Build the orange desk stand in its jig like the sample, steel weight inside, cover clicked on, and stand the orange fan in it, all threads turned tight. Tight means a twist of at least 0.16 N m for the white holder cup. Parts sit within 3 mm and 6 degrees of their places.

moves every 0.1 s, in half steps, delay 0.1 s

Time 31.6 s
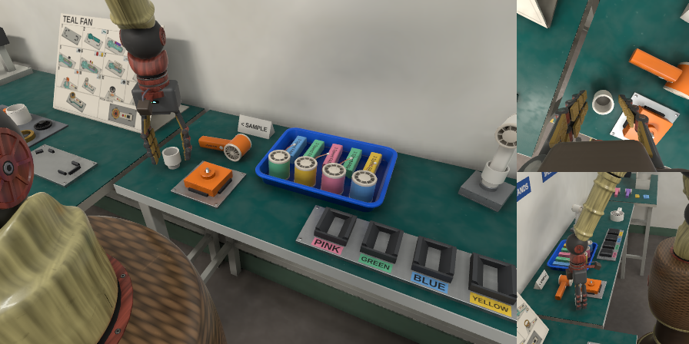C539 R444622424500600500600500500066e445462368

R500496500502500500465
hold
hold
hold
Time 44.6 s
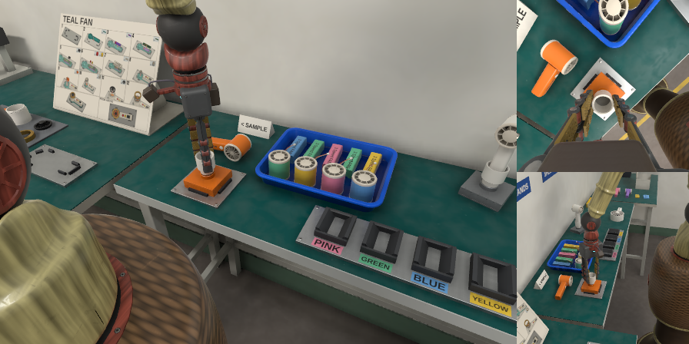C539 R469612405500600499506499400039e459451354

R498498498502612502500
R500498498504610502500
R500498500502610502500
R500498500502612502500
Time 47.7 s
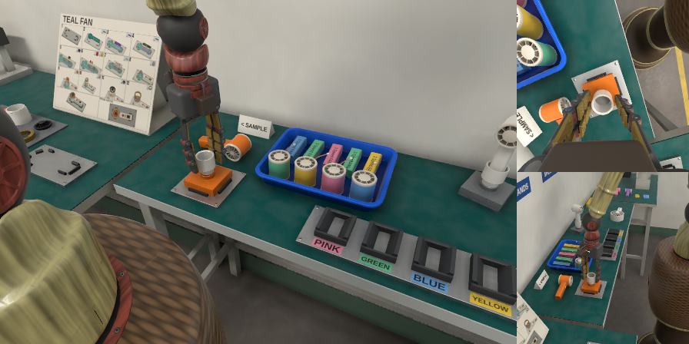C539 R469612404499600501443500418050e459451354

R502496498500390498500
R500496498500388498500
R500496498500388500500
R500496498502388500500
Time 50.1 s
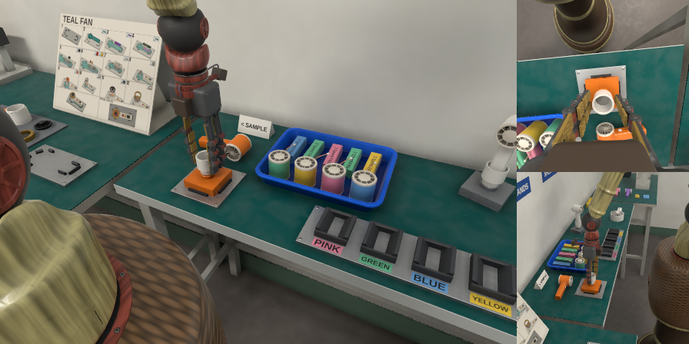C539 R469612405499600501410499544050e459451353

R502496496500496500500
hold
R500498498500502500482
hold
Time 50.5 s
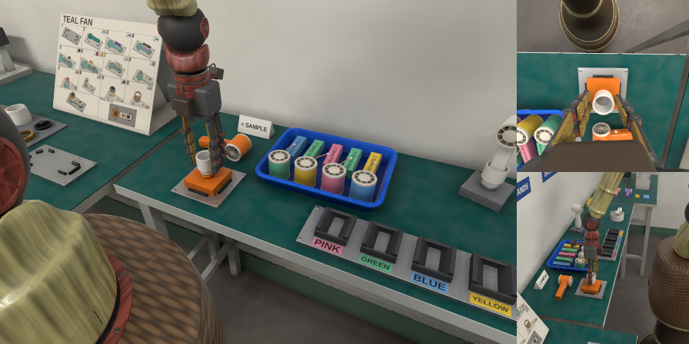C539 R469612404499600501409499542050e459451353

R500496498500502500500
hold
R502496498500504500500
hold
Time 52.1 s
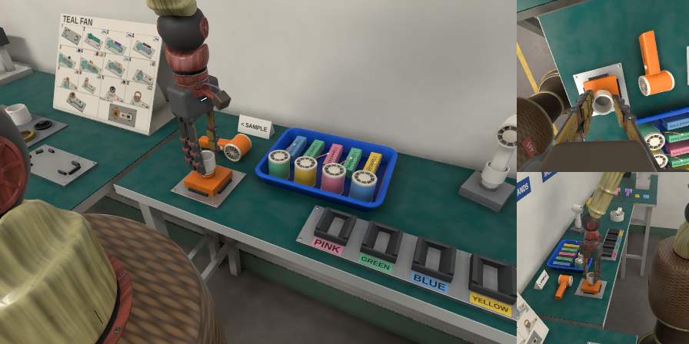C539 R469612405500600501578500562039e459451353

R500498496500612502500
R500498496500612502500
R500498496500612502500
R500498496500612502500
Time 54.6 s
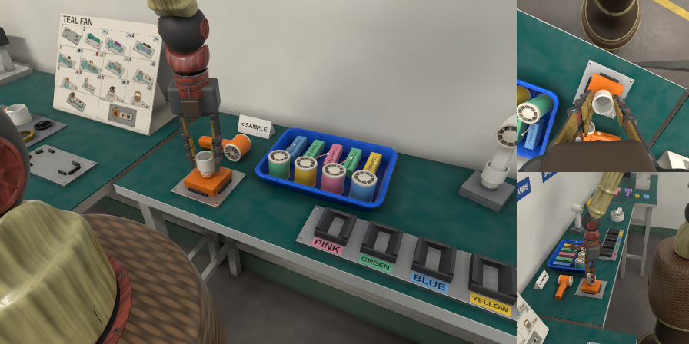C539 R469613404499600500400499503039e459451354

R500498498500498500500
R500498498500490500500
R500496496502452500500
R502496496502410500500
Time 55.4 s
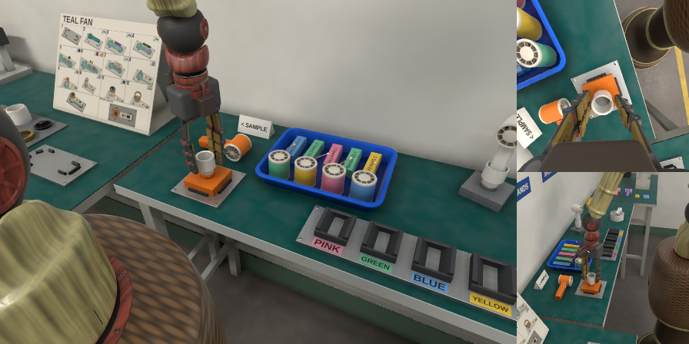C539 R469613404499600500442500418050e459451354

R502496498502388500500
R502496496502388500500
R500496498502390498500
R500496498500390498500
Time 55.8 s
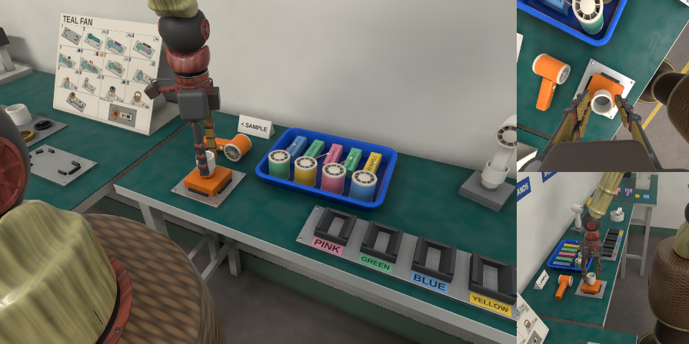C539 R469613404499600501522501402050e459451353

R500498498500388498500
R502498498500388500500
R502496498502388500500
R502496498502388498500
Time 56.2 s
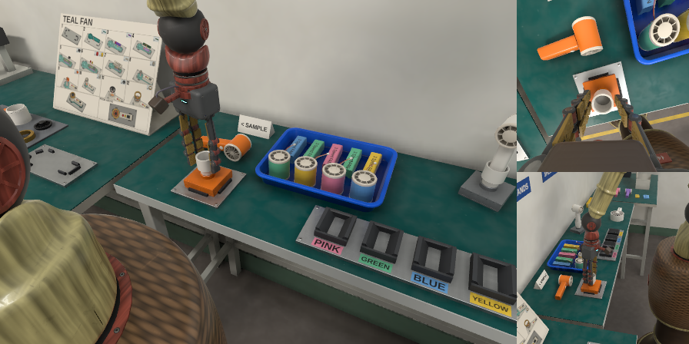C539 R469613405499600501587501451050e459451353

R500496496500388498500
R500496498500388498500
R500498498502388500500
R502498498502390500500
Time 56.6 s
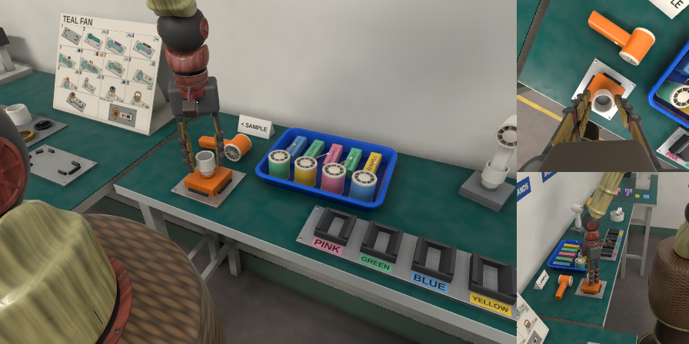C539 R469613405499600501595501532050e459451353

R502496498500390498500
R500496498500388498500
R500498496502388498500
R502498496502396500500
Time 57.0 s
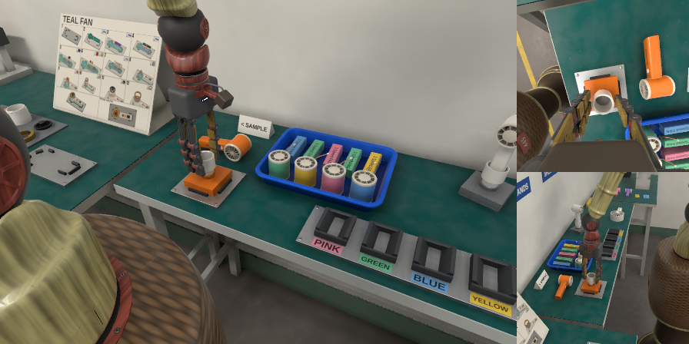C539 R469613404499600501540500592050e459452353

R502496498500434500500
hold
hold
hold
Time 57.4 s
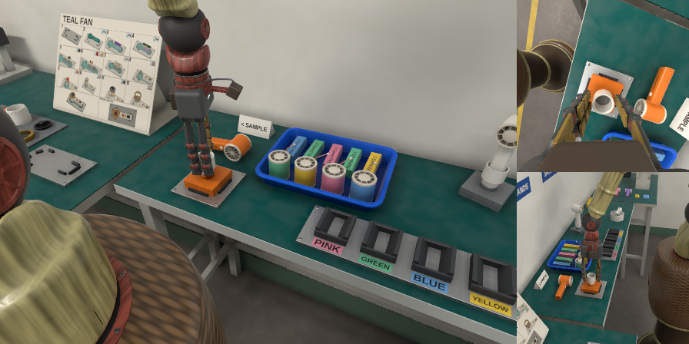C539 R469613405499600500512500599050e459452353

R500496496500502500482
hold
R500496498502502500500
hold
R502498496500504500500
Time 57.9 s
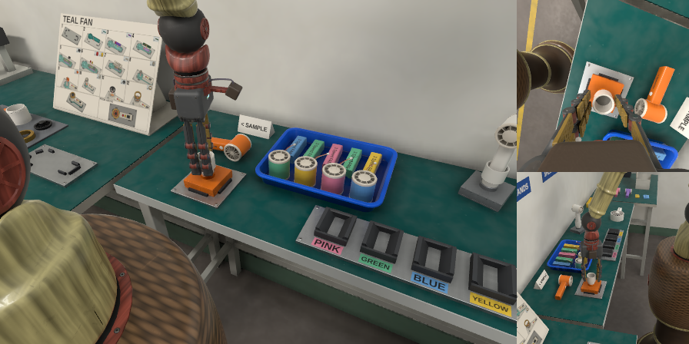C539 R469613405499600501513499599046e459452353

R502498498500512500500
R500498496500548500500
R500498496500588502500
R500498496498608502500
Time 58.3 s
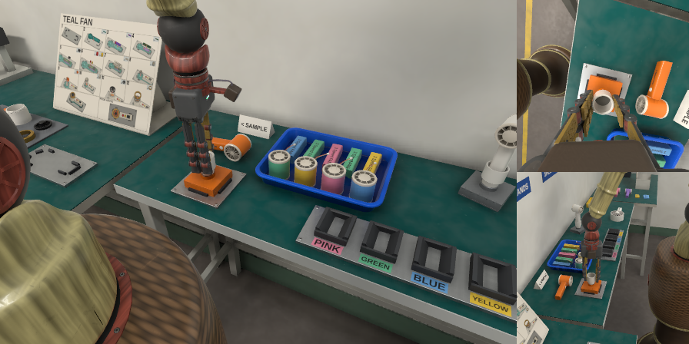C539 R469613405499600501537499593039e459451352

R500498496498612502490
R500498496498614502500
R500498496500614502500
R500498496500612504500
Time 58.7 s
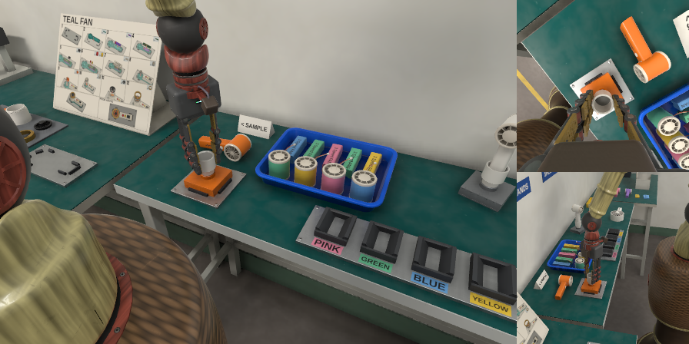C539 R469613405500600501594499534039e458451353

R500498496500612504500
R500498496500614504500
R500498496500614504500
R498500496500612504500
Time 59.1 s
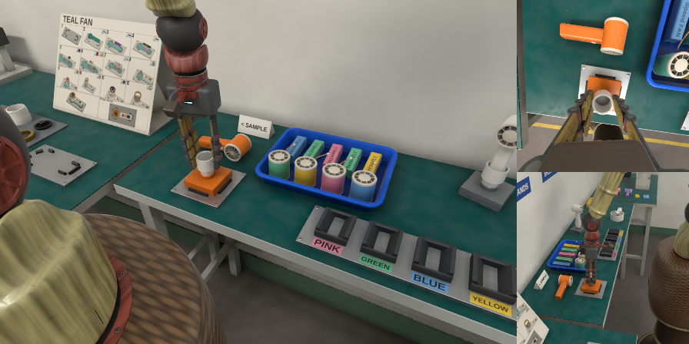C539 R469613405500600501588500452039e458451353

R498500498500612504500
R498500498500612504500
R500498498502610504500
R500498496502596502500
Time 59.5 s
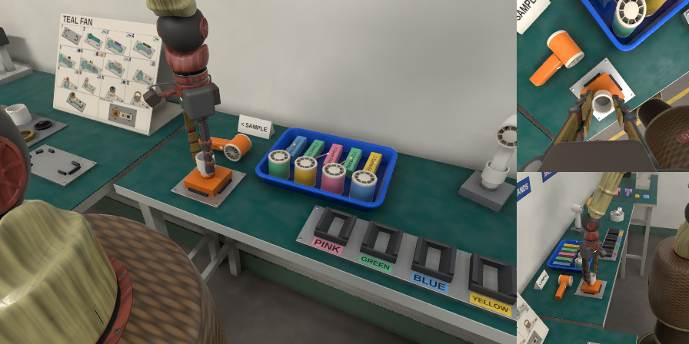C539 R469613405500600500524500403039e459452353

R500498498502578502500
R500498498502560502500
R500498498502546502500
R498498498502526500500
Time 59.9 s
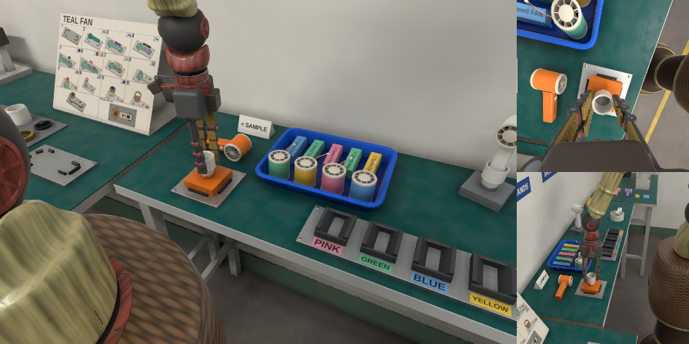C539 R469613404499600500471500404039e459451353

hold
hold
R500498498
R500496498500500500500
hold
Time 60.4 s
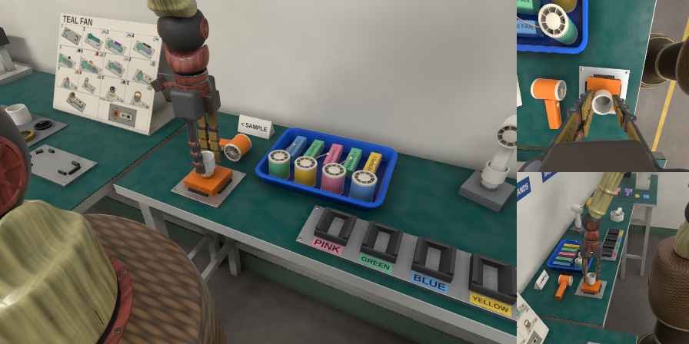C539 R469613404500600500464500407039e459451353

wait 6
R500496498500500500540
R500498498500502500540
R500498498502504502540
R500498498502504502540
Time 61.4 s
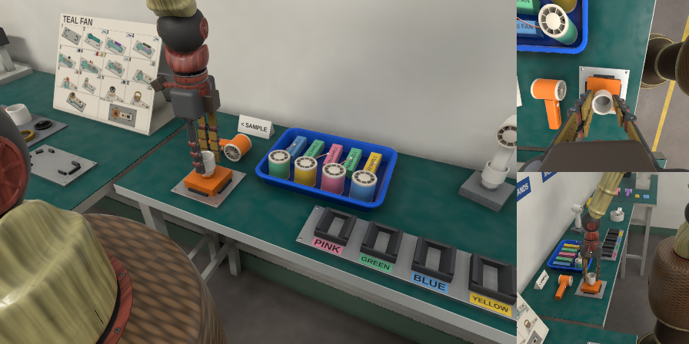C539 R469613405499600501463500407043e459451353

R502498496500502500540
R502498498500502500536
R500494498
R500478498
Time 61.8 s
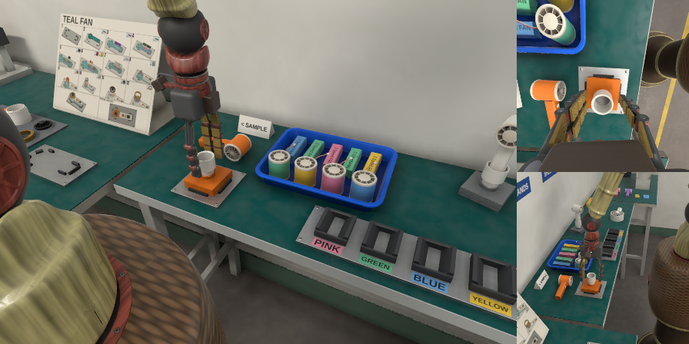C539 R469613405499600501462500408076e459451353

R504458498500496502500
R514438508504498508500
R529430521506502518500
R549446541511508532500
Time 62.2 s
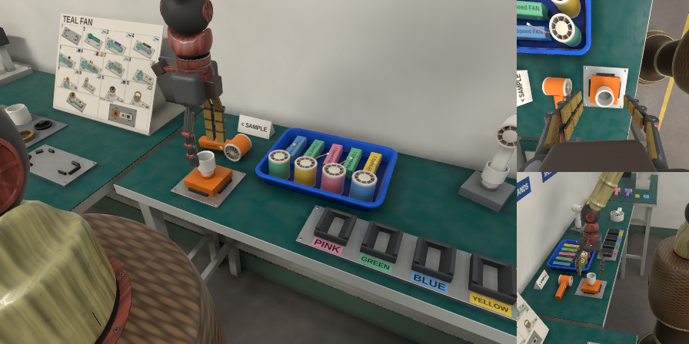C539 R471601407493600503462501408086e461446346

R568472560517510544500
R578498570521512549500
R576514570523510549500
R564534560523508541500
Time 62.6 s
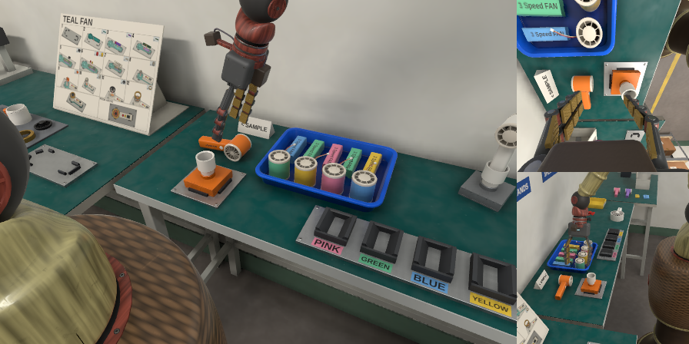C539 R487600421461590518455499411086e480455351

R547548547519508531500
R523550525513504520500
R504538512
R494520502
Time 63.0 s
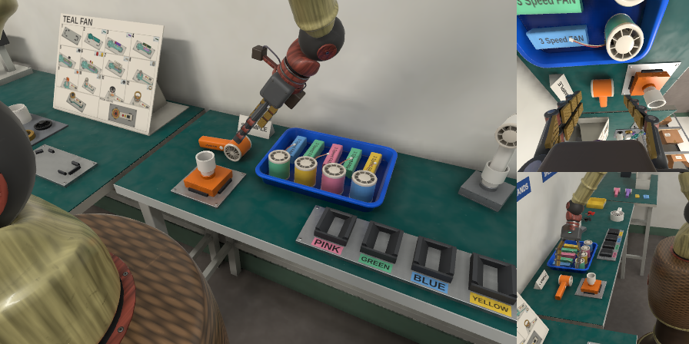C539 R493609429447581527453499412086e492469357

hold
hold
hold
hold
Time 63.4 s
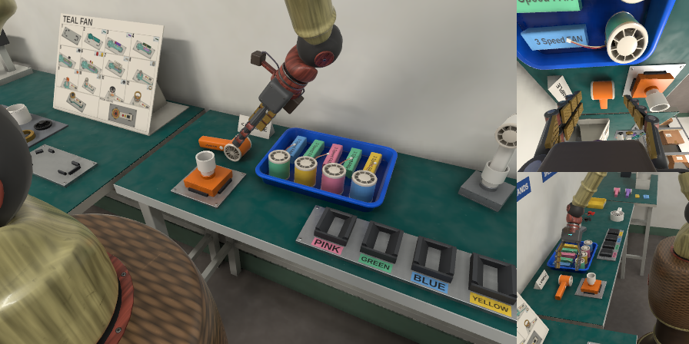C539 R493610429448581528453500412086e492469358

hold
R500498498
hold
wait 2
R490512502
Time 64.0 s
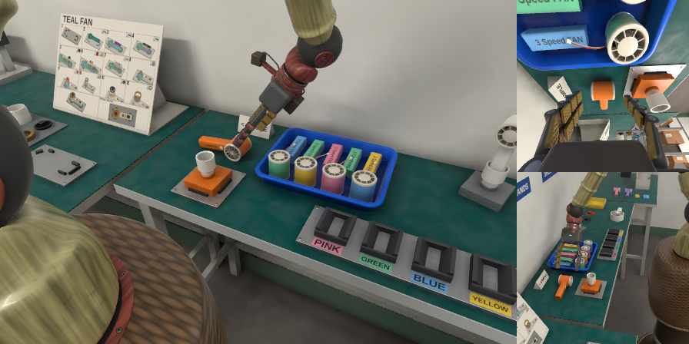C539 R493611429448581528453500412086e492469358

R480530509
R472546511500498502500
R470548513
R478538511
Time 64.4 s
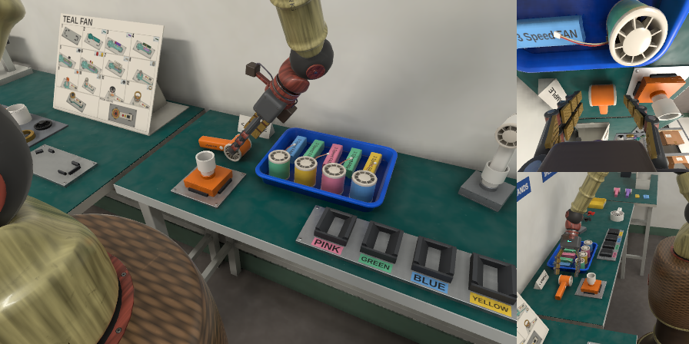C539 R488620431447580527454499411086e492476363

R486522504
R492508500
hold
hold
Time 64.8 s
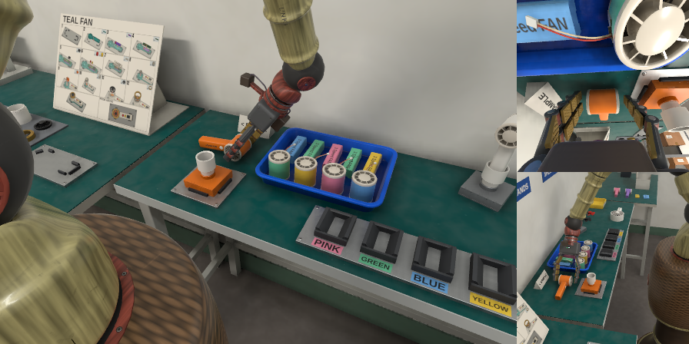C539 R486623432447580527453500411086e492478365

hold
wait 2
R500496498500500498460
hold
hold
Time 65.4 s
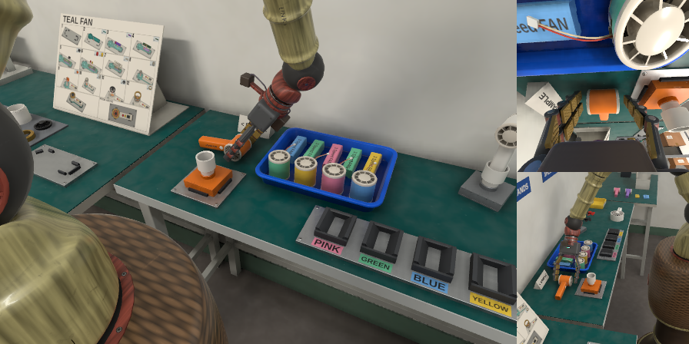C539 R486623432448581527453500412086e491478365

hold
hold
hold
hold
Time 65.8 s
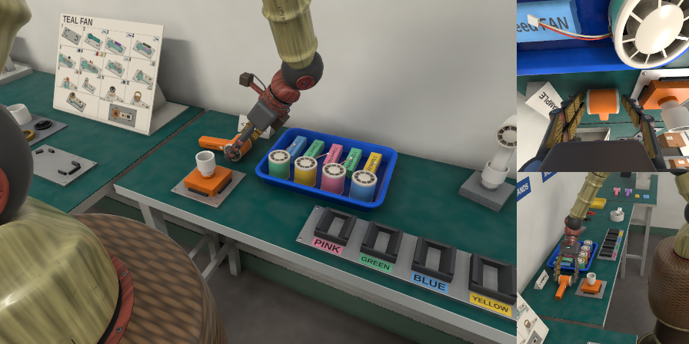C539 R486623432448581527453500412069e491478365

hold
hold
hold
hold
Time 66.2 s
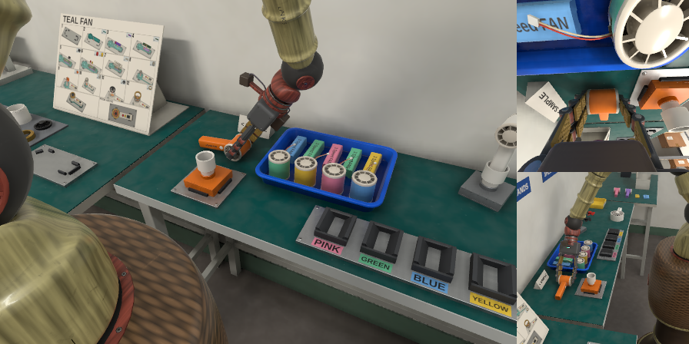C539 R486623432448581527453500412057e491478365

hold
hold
hold
R500474498
R500448496
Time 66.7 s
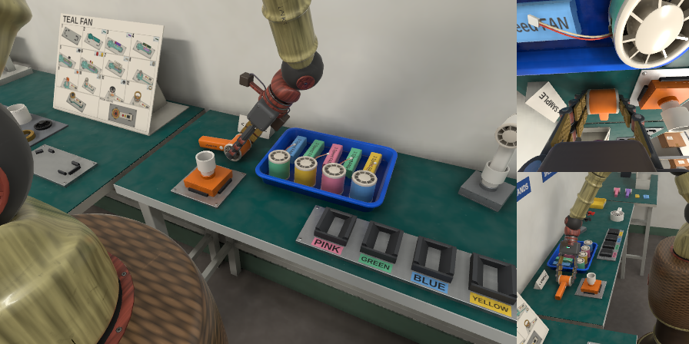C539 R486622432448581527453500412057e491477364

R498416490496500490500
R493394480487500478500
R487382472479500463500
R483386462473500453500
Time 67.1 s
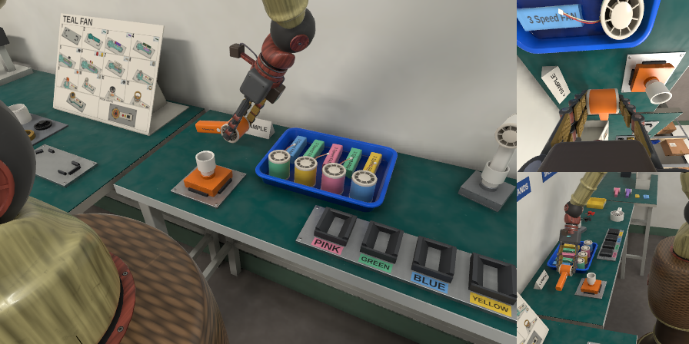C539 R485602429462590521453500412057e479457355

R479396457471500449500
R475408449471500447500
R470434435471500447500
R466456425471500447500
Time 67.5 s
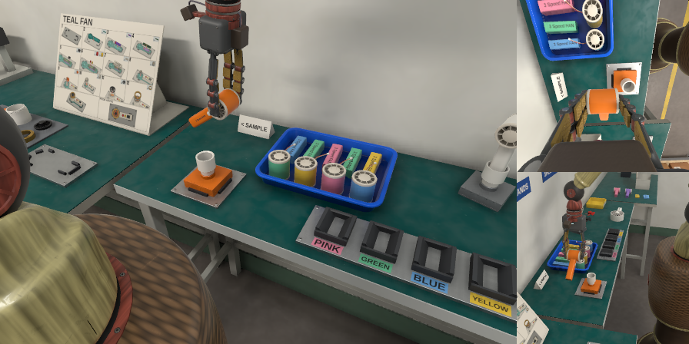C539 R479583418499600500452500412057e459441343

R470466433471500447500
R479466451471500447500
R485470462473500449500
R487480468475500455500
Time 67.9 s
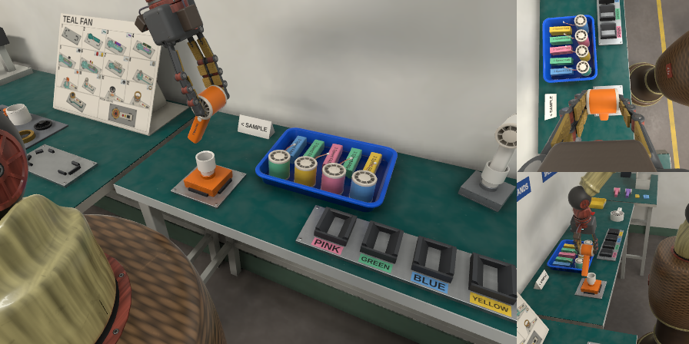C539 R473577406537591480453500412057e447440344

R491498476483500466500
R496514486491500480500
R500514492
hold
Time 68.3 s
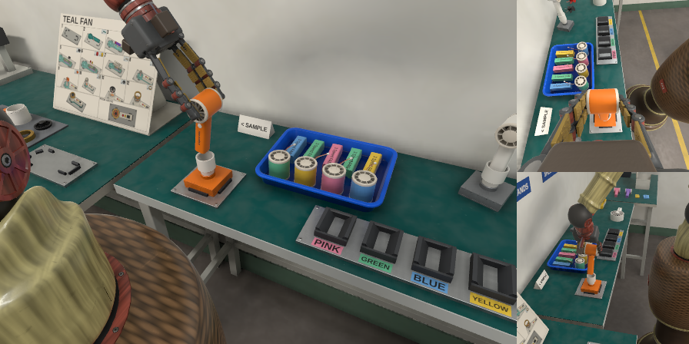C539 R472579403552581473453501412057e442444350

hold
hold
hold
hold
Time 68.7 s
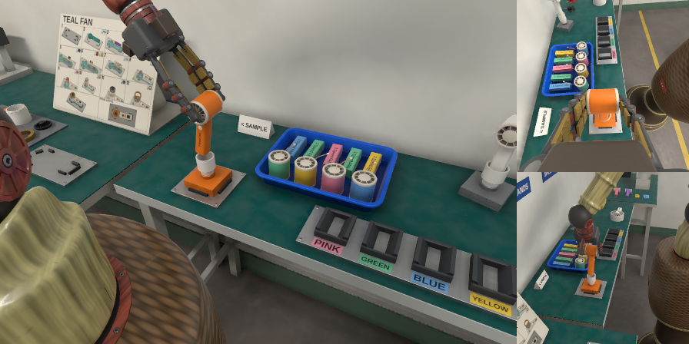C539 R472579403551582473453501412057e442444350

R500498496498498498500
R502502496
R502508496498498496500
R502508496498500498500
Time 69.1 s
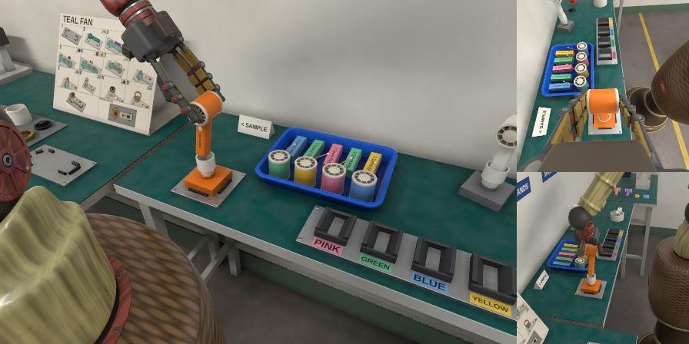C539 R472580403553580473454500411057e441445351

R500508496
R502506496
R504506496
R500504498498500496500
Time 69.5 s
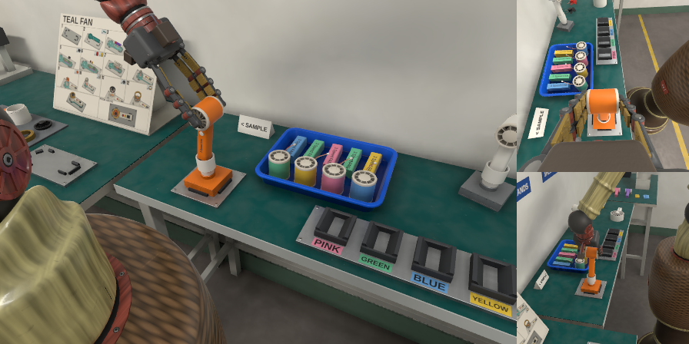C539 R472582402553580472453500411057e441446353

R494502500498500494500
R492502500496500492500
R494502502496500492500
R494504502496500492500
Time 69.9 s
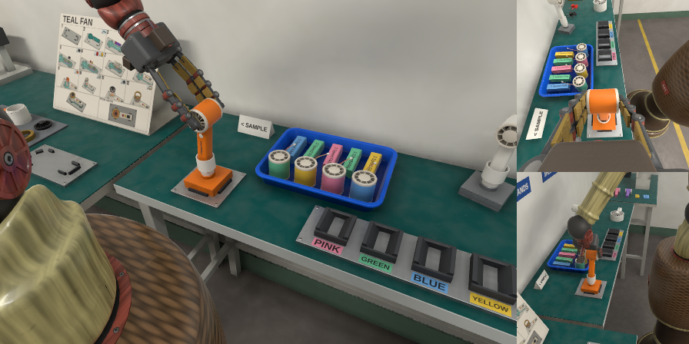C539 R471583403557576470453500412057e439449357

R494504500496498492500
R494502500496498494500
R494502500498500494500
R494504500498502492500
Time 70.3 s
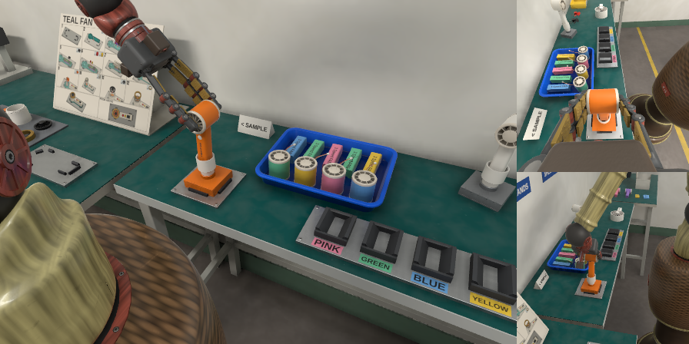C539 R469585404561572468454500411057e437452360

R492504500496500492500
R492504502496500494500
R494504500498500494500
R496506500498500494500
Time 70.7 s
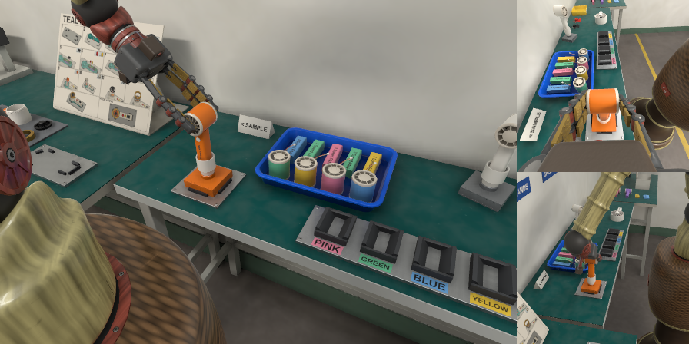C539 R468587405565568466453500411057e434456364

R496506500
R498506500498500496500
R498506498
R500506498
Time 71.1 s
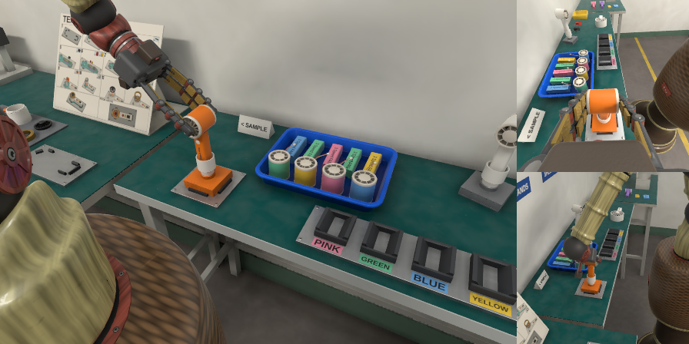C539 R467589405567565465454500411057e433459367

R502496496
R502496496
hold
hold
